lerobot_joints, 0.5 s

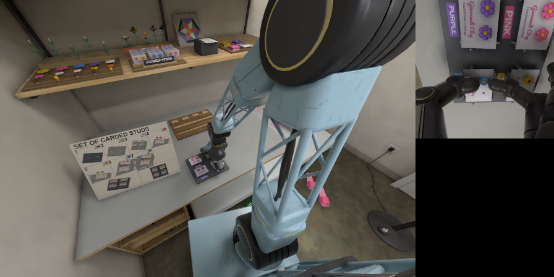R joints -4 9 3 142 0 25 -8, 457 49 811, 6 2 -100, 97 25 7, 13, tips 0 -21 158, 30 110 168, 0 16 160, -30 113 167. Torso joints 344. Base. Camera 18 186 1496, 67 -15 -72, -22 -98 0
{"j1.pos": -3.7, "j2.pos": 9.2, "j3.pos": 3.1, "j4.pos": 142.0, "j5.pos": 0.2, "j6.pos": 25.2, "j7.pos": -7.8, "grip.pos": 8, "thumb_x.pos": 0.0, "thumb_y.pos": -20.5, "thumb_z.pos": 157.6, "index_x.pos": 30.3, "index_y.pos": 109.8, "index_z.pos": 168.0, "middle_x.pos": 0.0, "middle_y.pos": 15.7, "middle_z.pos": 159.7, "ring_x.pos": -30.3, "ring_y.pos": 112.9, "ring_z.pos": 166.5, "t1.pos": 344.0, "forward.pos": 0.0, "left.pos": 0.0, "turn_left.pos": 0.0}

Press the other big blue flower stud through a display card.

{"j1.pos": -3.6, "j2.pos": 8.0, "j3.pos": 3.1, "j4.pos": 141.6, "j5.pos": 0.3, "j6.pos": 26.6, "j7.pos": -7.9, "grip.pos": 12, "thumb_x.pos": 0.0, "thumb_y.pos": -23.0, "thumb_z.pos": 157.6, "index_x.pos": 30.3, "index_y.pos": 112.3, "index_z.pos": 166.5, "middle_x.pos": 0.0, "middle_y.pos": 18.6, "middle_z.pos": 159.8, "ring_x.pos": -30.3, "ring_y.pos": 115.1, "ring_z.pos": 165.5, "t1.pos": 344.1, "forward.pos": 0.1, "left.pos": 0.0, "turn_left.pos": 0.0}
